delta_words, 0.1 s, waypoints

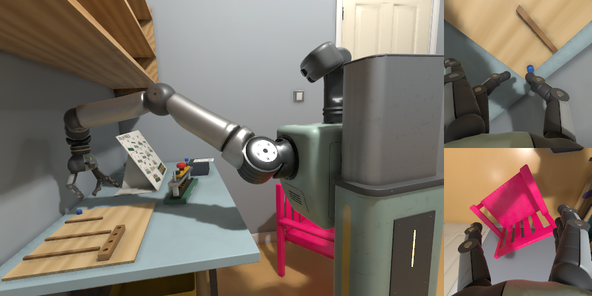R 625 203 1187, 0 100 0, -96 0 -27, 126, tips 0 -75 145, 23 74 147, 0 74 147, -23 74 147. L -503 258 776, 1 100 0, -70 0 -71, 25, tips 0 22 145, 23 -97 134, 0 -21 147, -23 -102 130. Base. Camera 338, -1 15 99, 100 6 0

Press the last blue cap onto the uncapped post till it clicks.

R right 0 tipaway 0 L left 31 down 26 near 13 ccw 3 close 1t500500500i500496497m500500500r500501501 B500500500
